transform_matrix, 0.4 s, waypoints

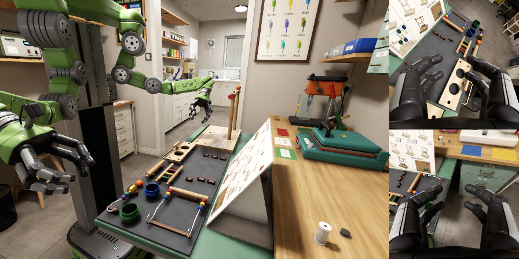R 471 -399 246, 77 28 -58, 34 -94 0, 39, tips 18 -28 147, 18 27 146, -18 28 146, -18 -27 146. L 460 226 223, 18 -75 -63, -82 -47 33, 42, tips 19 29 147, 18 -29 147, -18 -29 147, -18 29 147. Base. Camera 833 -573 462, -42 85 -33, 89 45 3
right matrix: 0.541 0.342 0.769 0.471 0.200 -0.940 0.278 -0.399 0.817 0.003 -0.576 0.246; gripper: 0.039; thumb: 0.018 -0.028 0.147; index: 0.018 0.027 0.146; middle: -0.018 0.028 0.146; ring: -0.018 -0.027 0.146
left matrix: 0.541 -0.822 0.179 0.460 -0.460 -0.467 -0.755 0.226 0.704 0.326 -0.631 0.223; gripper: 0.042; thumb: 0.019 0.029 0.147; index: 0.018 -0.029 0.147; middle: -0.018 -0.029 0.147; ring: -0.018 0.029 0.147
base: 0.000 0.000 0.000

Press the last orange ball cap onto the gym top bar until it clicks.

right matrix: 0.541 0.342 0.768 0.471 0.200 -0.940 0.278 -0.399 0.817 0.003 -0.576 0.245; index: 0.018 0.028 0.146; ring: -0.018 -0.028 0.146
left matrix: 0.335 -0.942 -0.007 0.440 -0.531 -0.183 -0.828 0.079 0.778 0.281 -0.561 0.168; gripper: 0.043
